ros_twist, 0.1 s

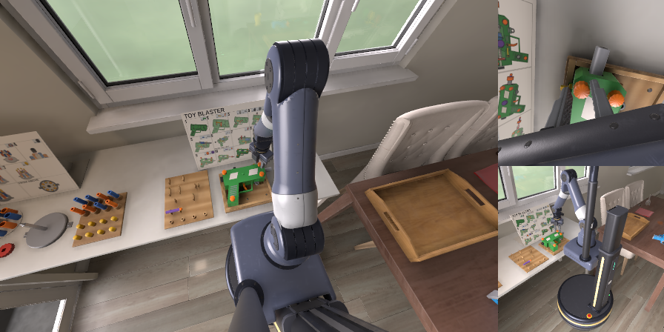R 432 -17 826, 1 0 -100, -87 -50 -1, 29. Base. Head -13 58. Camera 8 138 1519, 52 -12 -85, -23 -97 0

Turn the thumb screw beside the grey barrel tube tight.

twist: {linear: {x: -0.002, y: -0.002, z: 0.003}, angular: {x: 0.01, y: 0.02, z: 2.23}}
gripper: {position: 0.029}
cmd_vel: {linear: {x: 0.000, y: 0.000}, angular: {z: 0.00}}
head: {pan: 0.00, tilt: 0.00}
